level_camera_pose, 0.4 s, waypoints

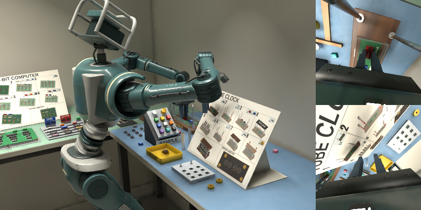R 174 505 1617, 0 100 0, -27 0 -96, 32. L 102 668 2024, 0 100 1, 88 0 47, 16. Base. Camera 1512, -2 28 96, 100 5 0
R543626654500600500473500404032 L525667756500600501588500547016 B500500500

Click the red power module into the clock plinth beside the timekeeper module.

L525667756499600500588501547034
